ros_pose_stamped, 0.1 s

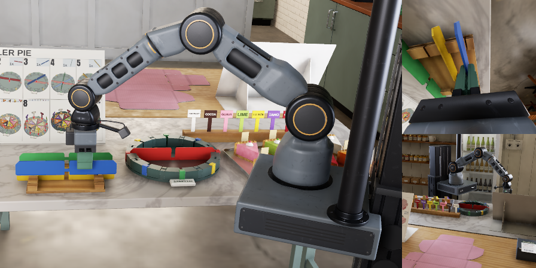R 607 54 75, 0 0 -100, -45 89 0, 2. Base. Camera 0 1353 721, 21 -91 -36, -96 -26 8
pose: {position: {x: 0.6073, y: 0.0541, z: 0.0754}, orientation: {x: -0.229, y: 0.973, z: 0.000, w: 0.002}}
gripper: {position: 0.0022}
base: {forward: 0.0000, left: 0.0000, turn_left: 0.000}

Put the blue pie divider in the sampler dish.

pose: {position: {x: 0.5937, y: 0.0287, z: 0.0958}, orientation: {x: -0.262, y: 0.965, z: 0.000, w: 0.002}}
gripper: {position: 0.0002}
